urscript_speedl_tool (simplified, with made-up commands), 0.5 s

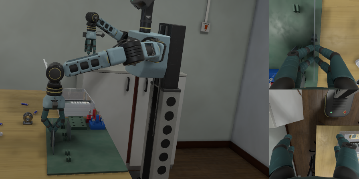R -270 253 2065, 0 100 0, 30 0 -96, 112, tips 19 -66 131, 19 66 131, -19 66 131, -19 -66 131. L -275 454 1162, 0 100 0, -96 1 -27, 0, tips 19 7 131, 19 -6 131, -19 -6 130, -19 7 130. Base. Camera 525, 2 23 97, 99 -10 0

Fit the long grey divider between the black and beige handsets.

right: speedl(in_tool([0.000, 0.000, 0.000, 0.00, 0.00, 0.00]), a=5)
right: rq_move(0)
right: set_thumb([0.000, 0.000, 0.000])
right: set_index([0.000, 0.000, 0.000])
right: set_middle([0.000, 0.000, 0.000])
right: set_ring([0.000, 0.000, 0.000])
left: speedl(in_tool([-0.029, -0.028, -0.170, 0.00, 0.00, 0.00]), a=5)
left: rq_move(255)
left: set_thumb([0.000, 0.000, 0.000])
left: set_index([0.000, 0.000, 0.000])
left: set_middle([0.000, 0.000, 0.000])
left: set_ring([0.000, 0.000, 0.000])
set_base([0.000, 0.000, 0.000])
